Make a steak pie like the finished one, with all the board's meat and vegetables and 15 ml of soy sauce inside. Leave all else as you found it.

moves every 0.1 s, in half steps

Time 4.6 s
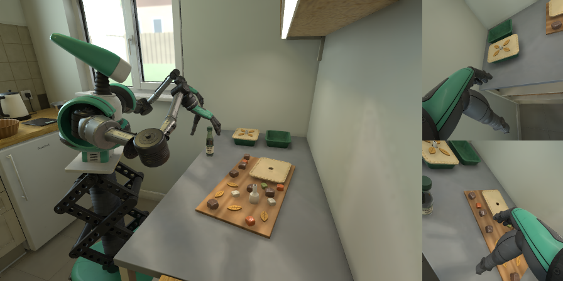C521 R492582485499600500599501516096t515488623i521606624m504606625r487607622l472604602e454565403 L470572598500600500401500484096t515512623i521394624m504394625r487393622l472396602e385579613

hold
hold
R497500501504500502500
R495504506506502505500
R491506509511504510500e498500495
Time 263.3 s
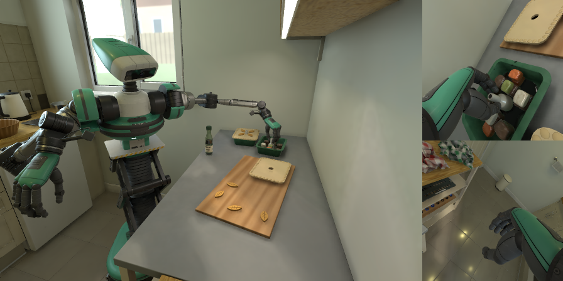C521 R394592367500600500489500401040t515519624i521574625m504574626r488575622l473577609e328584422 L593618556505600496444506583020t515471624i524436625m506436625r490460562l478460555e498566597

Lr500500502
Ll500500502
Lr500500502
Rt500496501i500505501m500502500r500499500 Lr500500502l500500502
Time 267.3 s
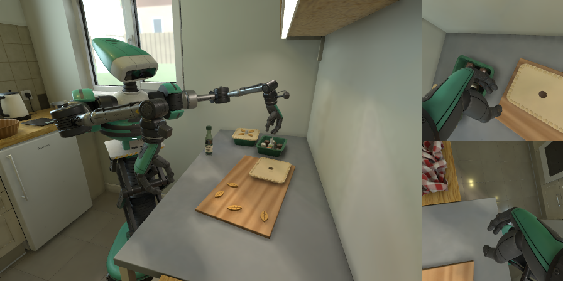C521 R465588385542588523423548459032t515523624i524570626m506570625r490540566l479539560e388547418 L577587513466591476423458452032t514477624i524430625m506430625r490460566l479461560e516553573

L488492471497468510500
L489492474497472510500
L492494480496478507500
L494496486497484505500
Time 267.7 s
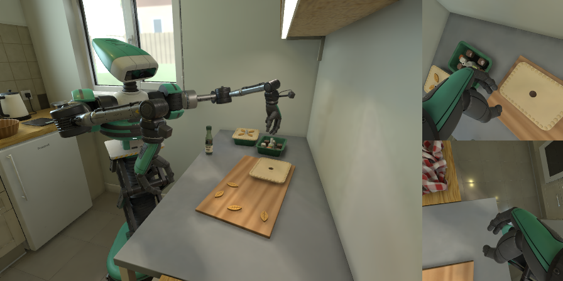C521 R465588385542588523423548459032t515523624i524570626m506570625r490540566l479539560e388547418 L575586507466588467436453439032t514477624i524430625m506430625r490460566l479461560e518553568

hold
L498498499500498500500
hold
L500500500
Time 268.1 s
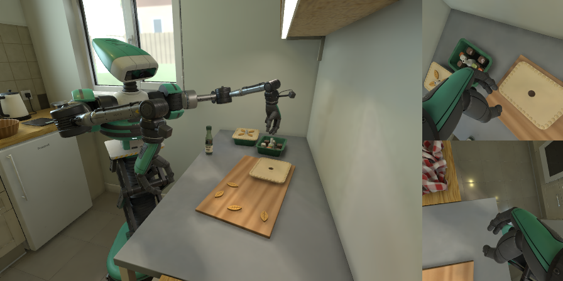C521 R465588385542588523423548459032t515523624i524570626m506570625r490540566l479539560e388547418 L575586506466588466438452438032t514477624i524430625m506430625r490460566l479461560e518553567

hold
L499500497
L496498494 B500501502
L496498489500502500500 B500501504
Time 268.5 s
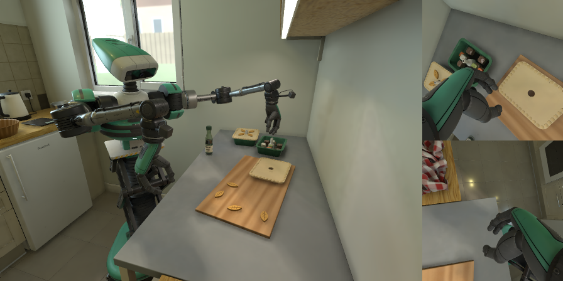C521 R466588386542588523423548458032t515523624i524570626m506570625r490540566l479539560e388547418 L574586506466588466438452438032t514477624i524430625m506430625r490460566l479461560e518553567

L497500485 B500501506
L496500482500504500500 B501502507
L493500478500504500500 B501502508
L493500474500504500500 B501503509
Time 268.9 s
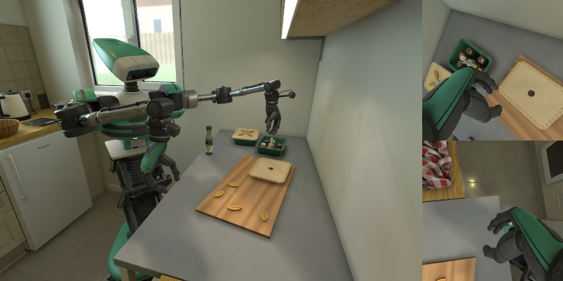C521 R470588387542588524424548457032t515523624i524570626m506570625r490540566l479539560e391547418 L575586506466588467438452438032t514477624i524430625m506430625r490460566l479461560e519552568

L491500469500504500500 B500503511
L490498466500504500500 B500503513
L489498465500506500500e505492482 B501503514
L487498460500506500500e507488477 B501504515
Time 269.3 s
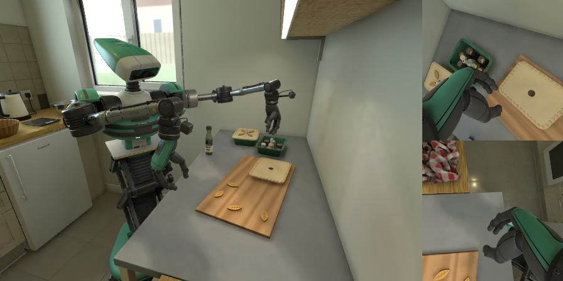C521 R477587391541588525426548454032t515523624i524570626m506570625r490540566l479539560e396547418 L574586506466588467437453438032t514477624i524430625m506430625r490460566l479461560e520552569

L488500453500506500500 B501505516
L488502453500508500500 B501505518
L486498453497508501500 B501505519
L483498449499508502500 B501505519
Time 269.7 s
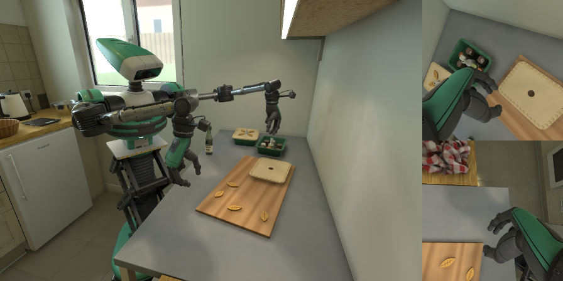C521 R486588397539588528428548450032t515523624i524570626m506570625r490540566l479539560e404547419 L575586506466588466438452438032t514477624i524430625m506430625r490460566l479461560e521550570

L481498445500508500500 B501505520
L482500442500508500500 B501505521
L483500440500508500500 B501506522
L483500440500510500500 B501506523
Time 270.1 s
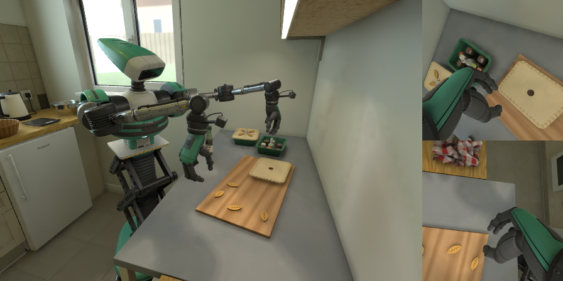C521 R496588403538588530432548445032t515523624i524570626m506570625r490540566l479539560e412547421 L574586505466588467438452438032t514477624i524430625m506430625r490460566l479461560e522550571

L482500439498510499500 B501506523
L480500438498510499500 B502506524
L479498435500510500500 B502507524
L482498435500510500500 B501507524
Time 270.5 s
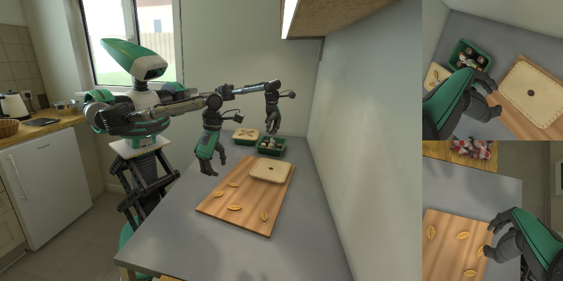C521 R507588412535588533436548440032t515523624i524570626m506570625r490540566l479539560e423547423 L575586506466588467437452438032t514477624i524430625m506430625r490460566l479461560e523549572

L482500435500510500500e505490455 B501507524
L479500435500508500500 B501506525
L479498435498508499500 B501506525
L479498435498510499500 B501506524
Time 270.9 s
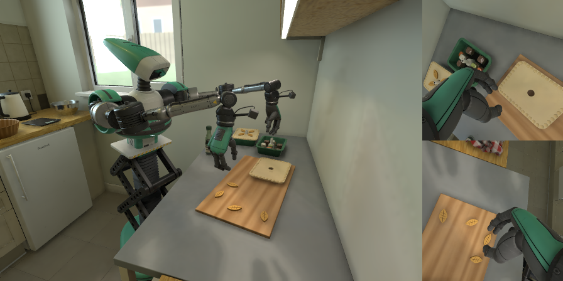C521 R518588422533588535440548436032t515523624i524570626m506570625r490540566l479539560e433547427 L574586506466588466438452438032t514477624i524430625m506430625r490460566l479461560e523548572

L479498435500510500500 B502507524
L481500436500510500500 B502507524
L482500437500510500500 B501506523
L483500440500508500500 B501506523
